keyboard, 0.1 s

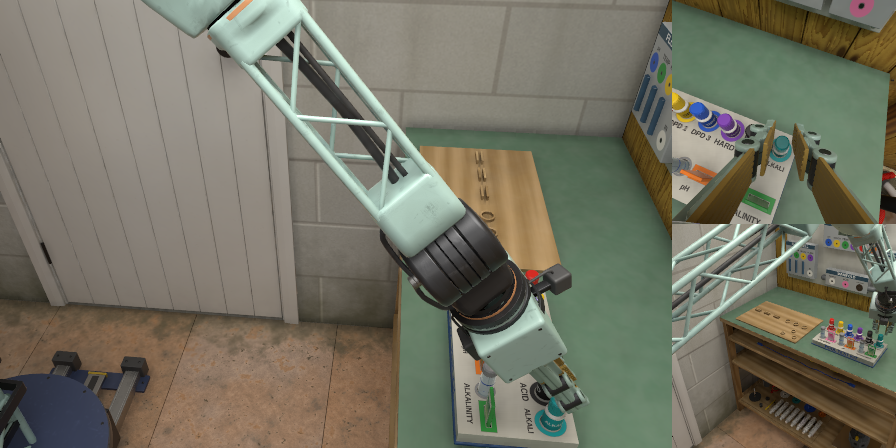R 310 704 497, 57 82 9, 15 0 -99, 28. Camera 821, 0 64 77, 100 0 0

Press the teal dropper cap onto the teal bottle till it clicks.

> z7
